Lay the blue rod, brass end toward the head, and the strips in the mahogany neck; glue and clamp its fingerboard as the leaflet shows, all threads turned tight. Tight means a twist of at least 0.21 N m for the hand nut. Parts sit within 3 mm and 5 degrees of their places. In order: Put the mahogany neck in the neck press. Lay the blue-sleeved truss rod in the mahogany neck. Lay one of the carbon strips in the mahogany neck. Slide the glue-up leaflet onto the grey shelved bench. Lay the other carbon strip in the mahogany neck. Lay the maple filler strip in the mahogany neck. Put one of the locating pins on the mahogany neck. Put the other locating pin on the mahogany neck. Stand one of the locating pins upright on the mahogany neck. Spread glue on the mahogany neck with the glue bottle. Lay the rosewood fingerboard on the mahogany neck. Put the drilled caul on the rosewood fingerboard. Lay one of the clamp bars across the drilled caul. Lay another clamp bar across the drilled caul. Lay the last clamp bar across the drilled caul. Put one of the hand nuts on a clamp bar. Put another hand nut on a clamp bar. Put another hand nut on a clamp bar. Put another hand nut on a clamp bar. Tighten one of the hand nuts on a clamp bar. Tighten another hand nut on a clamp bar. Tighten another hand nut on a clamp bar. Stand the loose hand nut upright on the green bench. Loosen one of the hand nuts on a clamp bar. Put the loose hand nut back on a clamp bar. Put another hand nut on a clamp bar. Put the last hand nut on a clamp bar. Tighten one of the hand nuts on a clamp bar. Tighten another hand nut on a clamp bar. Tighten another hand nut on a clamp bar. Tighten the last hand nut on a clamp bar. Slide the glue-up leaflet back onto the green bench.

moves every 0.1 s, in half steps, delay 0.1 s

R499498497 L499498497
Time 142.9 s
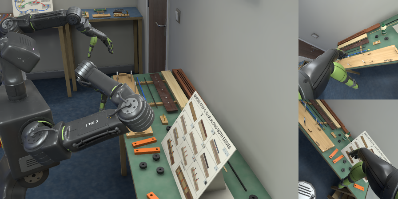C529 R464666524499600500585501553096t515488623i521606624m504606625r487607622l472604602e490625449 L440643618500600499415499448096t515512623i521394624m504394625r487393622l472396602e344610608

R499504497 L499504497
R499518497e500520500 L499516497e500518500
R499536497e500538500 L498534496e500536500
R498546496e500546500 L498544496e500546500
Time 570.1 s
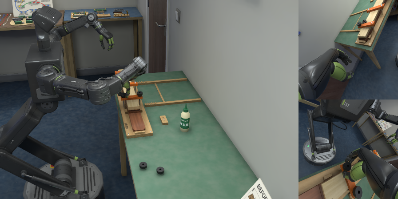C529 R464705630500600501416500555029t515525624i524567625m507569625r490540566l479539560e447663557 L426693774500600499408500540026t515474624i524433626m506433626r490460566l479461559e336673781

R499498497497494498500i500499500m500499500
R500498496498554499500t500509498i499495499m499498499r500501498l500500498
R500498496498594499500m499497498r500500497e458494428
R498498496500612500500r500500497l501500497
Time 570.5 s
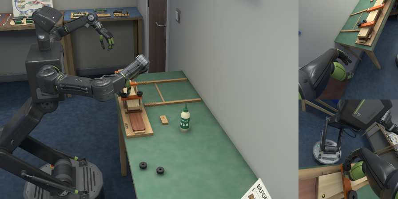C529 R464705630500600500412500547027t515526625i524567625m506567625r490540565l479539559e448663559 L426693774500600499408500540026t515474624i524433626m506433626r490460566l479461559e336673781

R499498497501614498500t503508498i499495499m500495498r500500497
R501498498501610498500t505509498i499494499r500500497l501500498e439490431
R501498498501604498500t504511497m500494498r500500497l500500498e444478446
R501498498501596498500t504511497i499493498m500493498r500500497l500500498
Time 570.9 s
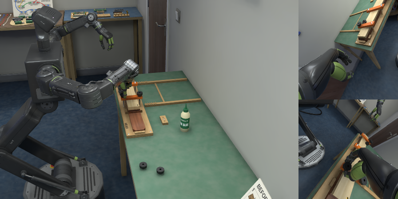C529 R464705630500600499475501597025t513527624i524567625m506567625r490540562l479539556e436662543 L425692774500600499408500540026t515474624i524433626m506433626r490460566l479461559e336673781

R499498497501588498500t506513497i498491497m500493498l500500498e465478473
R498498499501582498500t508513497r500501497l500501498
R498498499501580498500i498491498l500501498
R498498499501582498500
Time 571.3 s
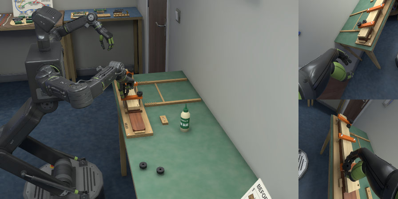C529 R465706630500600499540501592024t511527623i524566625m506565624r490540558l479540553e429657537 L425692774500600499408500540026t515474624i524433626m506433626r490460566l479461559e336673781

R499498497500586500500t510513497r500501499l500501499
R499498497500590500500e535482539
R498498499498596499500
R501498498498604499500r499501499l500501499
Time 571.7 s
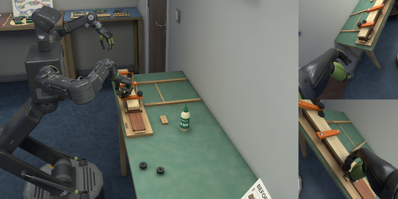C529 R465706630499600500586501551024t513527624i525566626m506566625r490541557l478541552e432654540 L425692774500600499408500540026t515474624i524433626m506433626r490460566l479461559e336673781

R502498497498604499500t505510498i498494498m500495499r500501499
R500498496499568497500t502504500i499498500m500498500l501500500
Rt500499500i500501500m500501500r500499501l500499501
R499498497500506500500t501498500i501504500m500504500r500499501
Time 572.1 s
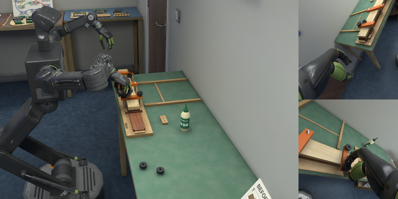C529 R465705630500600499599500487025t513526624i524566625m507566625r490542556l478542551e443649556 L425693774500600499408500540026t515474624i524433626m506433626r490460566l479461559e336673781

Rt501498500m500504500
Ri500503500m500503500
hold
hold
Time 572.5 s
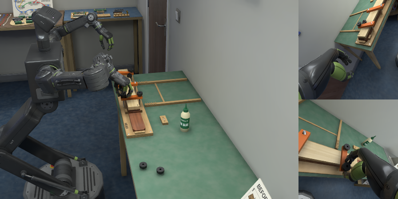C529 R465705629500600499599499484032t514523624i525570626m507570625r490541557l478541552e443648557 L425692774500600499408500540026t515474624i524433626m506433626r490460566l479461559e336673781

hold
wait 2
Rt501507500i499493500m500495500r500499509l501498508
Rt501504500i499497500m500499500
Rt502512497i499495498m500496498r500500505l501499504
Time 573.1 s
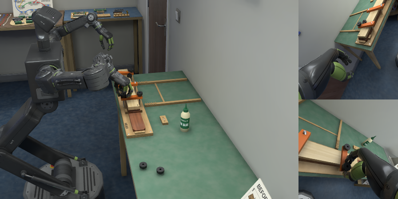C529 R465705630500600499599500485028t514525625i524567626m507568625r490540562l478539556e443648557 L425693774500600499408500540026t515474624i524433626m506433626r490460566l479461559e336673781

Rt503522493i498491497m499493497r500501498l500501498
R501500498500502500500t504529490i498487496m499489496r500500497l501500497
R501498498500516500500r500500497l501501498
R501498498500532500500t504528490i498485496m500489496r500500497l501501498e515486533
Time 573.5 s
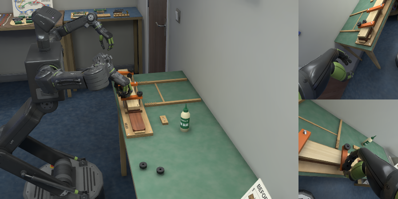C529 R464706629500600499599500483023t513528624i523567625m506566624r490541562l479540556e444648557 L425692774500600499408500540026t515474624i524433626m506433626r490460566l479461559e336673781

R503498499500540500500l500500498 L501498498
R502498497500540500500t507528490r500500497l500500498e511476538
R500498496500540500500l500500498e503460540
R500498496500542500500t511528490i498487496r500501497l500501498e501452543
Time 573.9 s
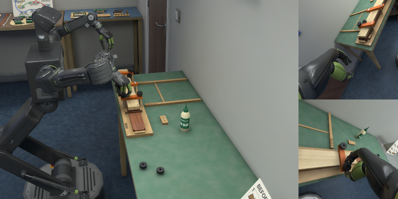C529 R464705630500600499590500457022t508528624i524565625m506566624r490541559l479540554e446645564 L426693774500600499408500540026t515474624i524433626m506433626r490460566l479461559e336673781

R500498496500542500500e501460543
R500498496500538500500t513528490l500501498e498464541
R500498496500524500500t514528490m499489496r499501499
R500498496500510500500
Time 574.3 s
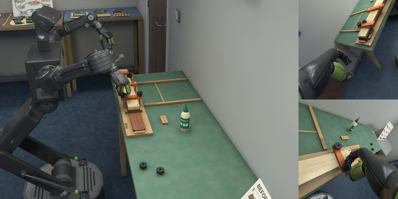C529 R464705630500600499575499434022t508528624i525565625m506565624r491541557l478541551e446636573 L425693774500600499408500540026t515474624i524433626m506433626r490460566l479461559e336673781

hold
Rt514529489r500501499
hold
hold
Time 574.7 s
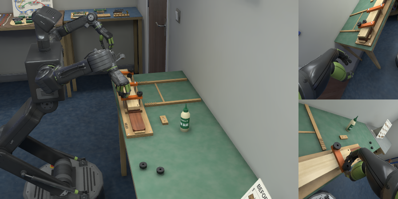C529 R464705630500600499574499432022t510528624i525565625m506565624r490542556l478542551e446636574 L425692774500600499408500540026t515474624i524433626m506433626r490460566l479461559e336673781

hold
Rt508515496i498493498m500495498
Rt499500500i500499500m500499500
Rt500498500i500502500m500502500
Rt500497500i500505500m500504500
Rt503494500i500508500m500508501r500499502l500499501
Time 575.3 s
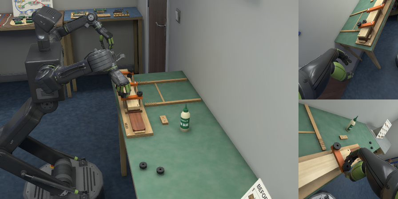C529 R465705629500600499573499432025t509525624i525566625m506565624r490543556l478542551e446636574 L426693774500600499408500540026t515474624i524433626m506433626r490460566l479461559e336673781

Rt505495500i499506500m500505501r500498506l500498505
Rt505497500i499503500m501503501r500499504l501498505
Rt503500500i499500500r500499503l501498504
Rr500499505l501500504
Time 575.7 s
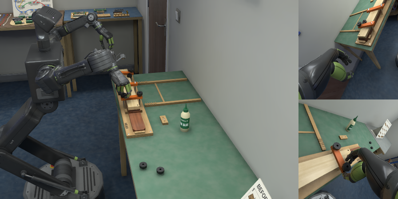C529 R465705629500600499573499432038t513520624i524573625m506572625r490541560l478539555e446636574 L426693774500600499408500540026t515474624i524433626m506433626r490460566l479461559e336673781

Rm500501500l500501503
Rr500500504l500500503
hold
Rt501500500
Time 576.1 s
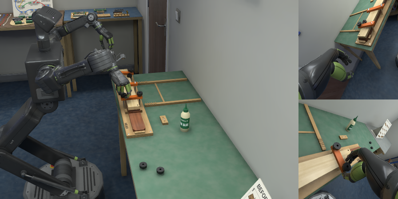C529 R465705629500600499573499432037t514520624i524573625m506573625r490540565l479539559e446636574 L426693774500600499408500540026t515474624i524433626m506433626r490460566l479461559e336673781

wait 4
R499488497
R499480497
R499472497e489480498
R499470497e485470502
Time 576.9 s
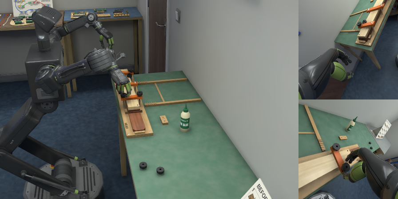C529 R465703629500600499573499432037t515520624i524573625m506573625r490540566l479539560e446635573 L426693774500600499408500540026t515474624i524433626m506433626r490460566l479461559e336673781

R498480499e489478502
hold
R499498497
hold
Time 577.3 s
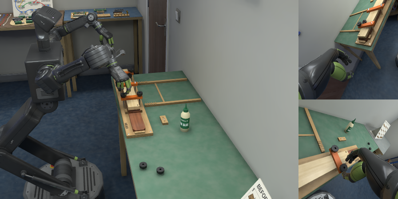C529 R465700629500600499573499432037t515520624i524573625m506573625r490540566l479539560e443631573 L426693774500600499408500540026t515474624i524433626m506433626r490460566l479461559e336673781

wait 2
Ri500502501m500499500
Rt500493502i499510502m499491496
Rt500481502i496521502m499478480
Rt500476500i495523499m499473461
Rt500476497i494521496m500482457
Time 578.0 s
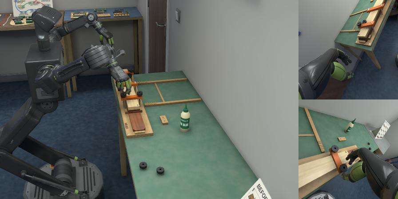C529 R465699629500600499573499432046t515512626i523585628m506561618r490540566l479539560e443631573 L426693774500600499408500540026t515474624i524433626m506433626r490460566l479461559e336673781

Ri498512497
Ri496508497
Rt500497499m501500497
hold
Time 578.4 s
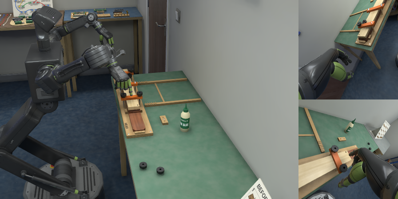C529 R465699629500600499573499432070t515489623i517605624m506543576r490540566l479539560e443631573 L426693774500600499408500540026t515474624i524433626m506433626r490460566l479461559e336673781

hold
R498500506503496499500t500506501i500495501
R500500519508492498500t500517502i500483502
R503500540515484495500t500516501i500483501
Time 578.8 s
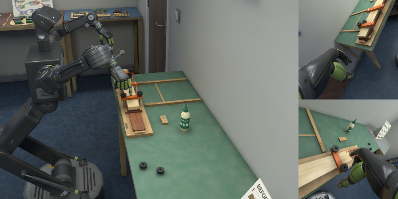C529 R465700631500600500575500433066t515492624i515602625m507543575r490540566l479539560e444631573 L426693774500600499408500540026t515474624i524433626m506433626r490460566l479461559e336673781

R505500560520476494500t500513500i500487500
R505502581529468492500t500511500i500489500
R506504599535462489500t500514500i500487500e514518511
R508504607538458489500t501509500i501493500m500500499l500500499e516524512
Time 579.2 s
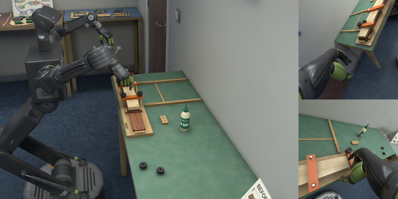C529 R466700646503598518586506450038t515510624i515582625m507543575r490540566l479539560e445633575 L426693774500600499408500540026t515474624i524433626m506433626r490460566l479461559e336673781

R509504612540454490500t500503500i500497500l500501500e520534513
R511504613542454489500t500502500i500498500e523542512
R511504613542454489500t500502500e524552518
R511504611541456488500t501506499i501492499e525558520
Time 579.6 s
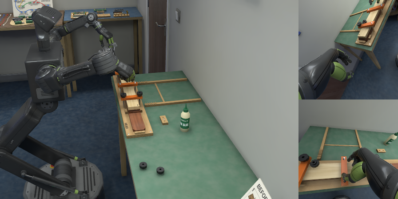C529 R468702672499589546598509484027t515517624i515576625m507543574r490540566l478539560e450640579 L426692774500600499408500540026t515474624i524433626m506433626r490460566l479461559e336673781

R510506608538458489500t501517497i502482497m500500497r500500497l500500498e524560525
R509504591534464491500t499500500i500501500m500500501r499500500l500499500e520558524
R507506568529472492500t499495501i499507501r500500501e515552521
R503510540518484495500
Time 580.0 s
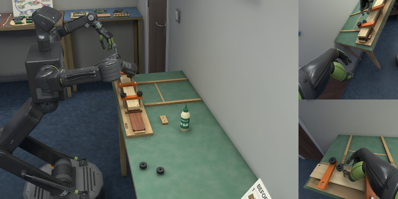C529 R469703695488575565599503514016t515525624i516568625m507543573r490540565l478539559e455652584 L426693774500600499408500540026t515474624i524433626m506433626r490460566l479461559e336673781

R502514515508494498500
R501510503
hold
R498498499501500498500
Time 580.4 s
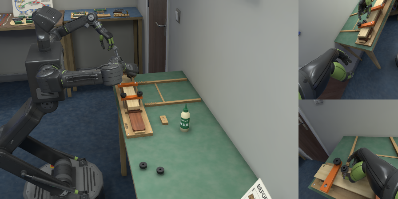C529 R469705699486572568598501519025t515519624i515574625m507543575r490540566l478539560e456657585 L426693774500600499408500540026t515474624i524433626m506433626r490460566l479461559e336673781

hold
hold
hold
R496504502
R495512508
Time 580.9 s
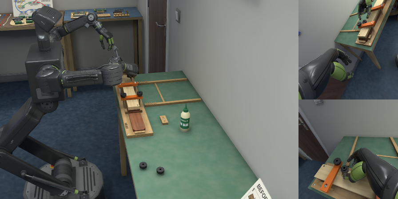C529 R469705699486572569598500519025t515519624i515574625m507543575r490540566l478539560e456658585 L426693774500600499408500540026t515474624i524433626m506433626r490460566l479461559e336673781

R494516510
R495518508
R497516505
R497514501
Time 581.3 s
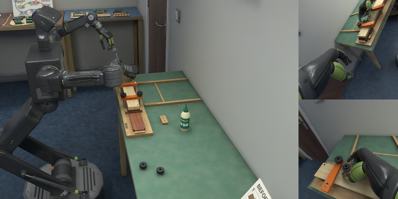C529 R468709702486571569598500519025t515519624i515574625m507543575r490540566l478539560e457661588 L426693774500600499408500540026t515474624i524433626m506433626r490460566l479461559e336673781

hold
R498502496
Rt499506500i500494500
Ri500490500
Ri500495500
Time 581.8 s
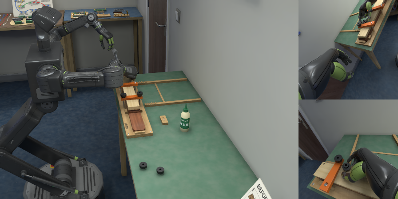C529 R468710702486571569598500519023t517520625i515573625m507543575r490540566l478539560e457662588 L426693774500600499408500540026t515474624i524433626m506433626r490460566l479461559e336673781

Rt498505500i500495500
Rt498505499i500496499m500500499
Rt499511497i501489497m500500497r500500498l501501498
Rt499517495i502484495r500500497
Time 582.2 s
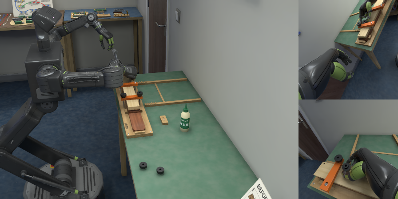C529 R468710702486571569598500519017t517523625i515567626m507543574r490540566l478539560e457662588 L426693774500600499408500540026t515474624i524433626m506433626r490460566l479461559e336673781

Rt500518495i503484495m500500497r500500497l501501497
R501500498501498498500t499518495i503484495m500500497r500500497
Rt499517496m500500497r500500497l500500498
Rm500500497r500500497l500500498
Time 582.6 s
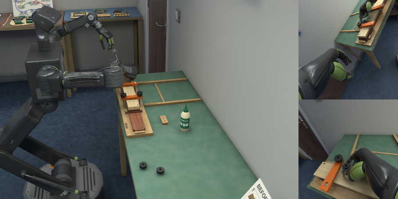C529 R468710702486571569598500520015t517525624i516566625m507544570r490540563l479540557e457663588 L426693774500600499408500540026t515474624i524433626m506433626r490460566l479461559e336673781

Rm500500497r500500497l500500498
hold
Rm500500497r500501497l500501498
hold
Rm500500497l500501498
R499496497t499516496i502485496m500501498r499501499l500501498
R498492496
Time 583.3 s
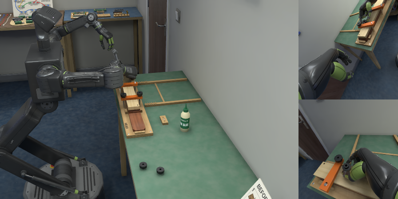C529 R468710702486571569598500520015t517525624i516566625m507544564r490541557l478541552e457663588 L426693774500600499408500540026t515474624i524433626m506433626r490460566l479461559e336673781

R492488490t499513497i501488497m500501499r500501499
R487486487t500507499i501492498r500501499
R489490488t500506499i500493498
Rt501506499m500500501r500501501l500500501
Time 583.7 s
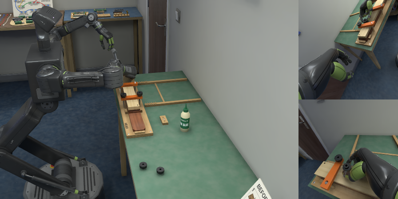C529 R467709701486571569598500520016t516525624i515566625m507545563r490542556l478542551e457662587 L426693774500600499408500540026t515474624i524433626m506433626r490460566l479461559e336673781

Ri501494499m500500502r500500501
hold
hold
R500490496e498484503
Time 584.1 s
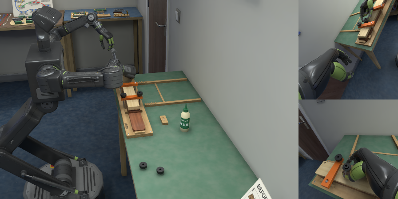C529 R467709700486571569598500520017t516524624i515567626m507545564r490542557l478542552e457662586 L426693774500600499408500540026t515474624i524433626m506433626r490460566l479461559e336673781

R500480493e497476498
R500462488e494472494
R505450482
R512446465496500500500
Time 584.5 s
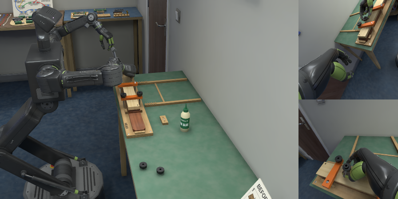C529 R467705699486571569598500520017t516524624i516567626m507545564r490542557l478542552e456658585 L426693774500600499408500540026t515474624i524433626m506433626r490460566l479461559e336673781

R524452447491500499500
R540466426485500498500
R549482411483500497500e470462439
R555488402482500495500e467468439
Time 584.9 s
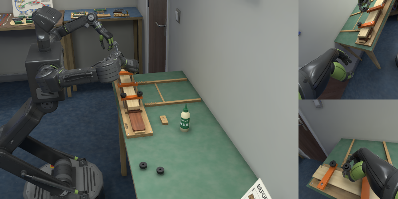C529 R473696688487576564598500520017t516524624i516567626m507545564r490542557l478542552e452649576 L426693774500600499408500540026t515474624i524433626m506433626r490460566l479461559e336673781

R556488400479500496500e468476442
R552490398477500495500e468482446
R548492398477500495500t502507499i500493498r500500501l501499501e469486452
R543494395474500496500
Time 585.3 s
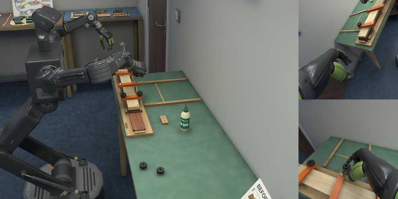C529 R485694667490585552598500520017t516524624i516567626m507545564r490542557l478542552e445643563 L426693774500600499408500540026t515474624i524433626m506433626r490460566l479461559e336673781

R538494394470500495500
R532496393468500494500t500507499
R526498391467500493500t500508498i501492498r500500499e470494465
R524500390467500493500t500507499i501494499l500501499e469492466
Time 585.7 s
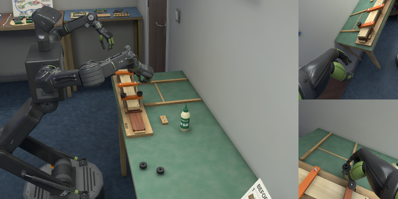C529 R494693644493594534598500520017t518524625i515566625m507545564r490542558l479541553e439643553 L426693774500600499408500540026t515474624i524433626m506433626r490460566l479461559e336673781

R522500391465500492500t500508498i501492498e473496471
R520500390464500494500t500506499i501494499m500500499e473498471
R518502389464500494500t500508498i501492498e475502472
R520502390464500494500t500507498i501493498e477506473
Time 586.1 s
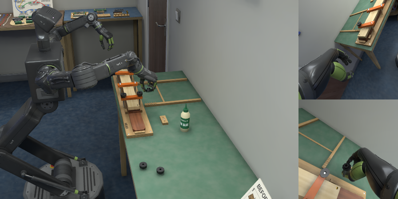C529 R500694619498600509598500520016t517524624i515566625m507545564r490542557l478542552e432642546 L426693774500600499408500540026t515474624i524433626m506433626r490460566l479461559e336673781

R520504390465500492500t499508499i501491498e477506476
R519506391465500492500t499507499i501493498r500501499e479520473
R516510392464500494500t500506499i501494499e484530473
R513514397464500494500t500507498i501493498m500500501e483522478
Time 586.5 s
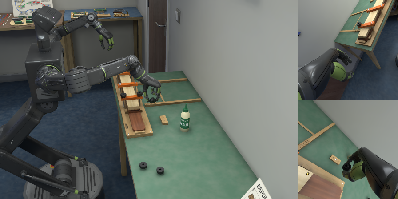C529 R504695595504598483598500520017t517524625i515566625m507545564r490542557l478542552e427644540 L426693774500600499408500540026t515474624i524433626m506433626r490460566l479461559e336673781

R513516404467500493500r500500501e483526478
R511518408467502493500t500509498i501491498r499500500e483530478
R508522408467502493500t501507499i501494499
R507524410468500494500i501493499
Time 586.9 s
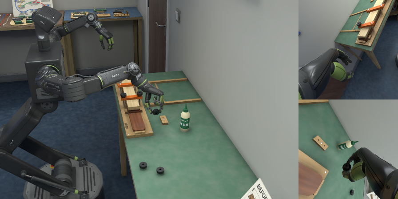C529 R508698572508591459598500519016t517524624i515566625m507545564r490543557l478542552e424651535 L426693774500600499408500540026t515474624i524433626m506433626r490460566l479461559e336673781

R507526410468500494500t500506499e482536479
R507530417471500494500r500499501e485532483
R506536430475500494500t500507499l501499501e487528487
R503538450482500495500t500506499i501493498e490530489
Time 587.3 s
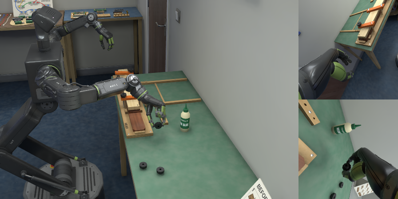C529 R510704553512578439598500519016t517524624i515566626m507545564r490543557l478542552e420657530 L426692774500600499408500540026t515474624i524433626m506433626r490460566l479461559e336673781

R502542466488500497500
R501544479492498497500
R500546488496500500500
R500546496
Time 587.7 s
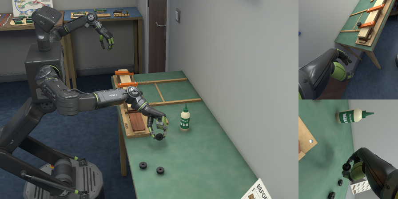C529 R511713544514571431598500520017t517524624i515566625m507545564r490542558l479541553e419662529 L426692774500600499408500540026t515474624i524433626m506433626r490460566l479461559e336673781

R500544500
R497534501
R497522501
R500510500
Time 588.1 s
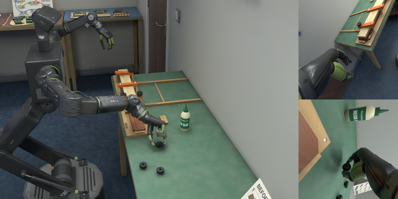C529 R511722544514571431598500519017t517524624i515566625m507545564r490542558l479541553e421664530 L426692774500600499408500540026t515474624i524433626m506433626r490460566l479461559e336673781

hold
hold
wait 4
R499498502
hold
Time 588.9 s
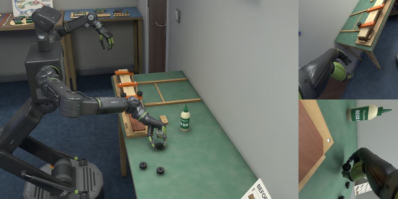C529 R511724544514571431598500519017t517524624i515566625m507545564r490542558l479541553e421665530 L426692774500600499408500540026t515474624i524433626m506433626r490460566l479461559e336673781

hold
hold
R500504500
R500510500
R498510499
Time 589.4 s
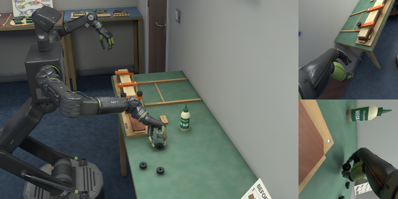C529 R511724544514571431598500519017t517524624i515566625m507545564r490542558l479541553e421665530 L426692774500600499408500540026t515474624i524433626m506433626r490460566l479461559e336673781

R498506499
hold
hold
hold
hold
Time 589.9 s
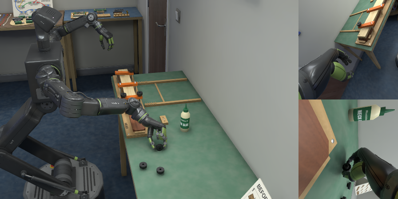C529 R511726544514571431598500519017t517524624i515566625m507545564r490542558l479541553e421665530 L426692774500600499408500540026t515474624i524433626m506433626r490460566l479461559e336673781

R498500499
R498502499
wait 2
Rt500508498i501492498
Rt500509498i501491498r500501499l500501499
Rt500508499i501493499m500500499
